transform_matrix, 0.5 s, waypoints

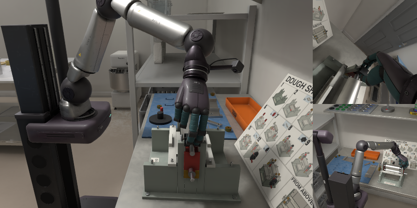R 488 -338 172, -16 -1 -99, 1 -100 1, 20, tips 16 30 124, 24 65 125, 6 65 125, -10 43 56, -22 42 51. Base. Camera 450 -843 439, -9 94 -34, 100 8 -2
matrix: 0.987 0.011 -0.163 0.488 0.009 -1.000 -0.015 -0.338 -0.163 0.013 -0.987 0.172; gripper: 0.020; thumb: 0.016 0.030 0.124; index: 0.024 0.065 0.125; middle: 0.006 0.065 0.125; ring: -0.010 0.043 0.056; little: -0.022 0.042 0.051
base: 0.000 0.000 0.000

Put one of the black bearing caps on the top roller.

matrix: 0.987 0.012 -0.159 0.488 0.003 -0.998 -0.058 -0.338 -0.160 0.056 -0.986 0.164; gripper: 0.006; thumb: 0.017 0.041 0.121; index: 0.023 0.060 0.124; middle: 0.006 0.059 0.123; ring: -0.010 0.044 0.055; little: -0.021 0.041 0.051
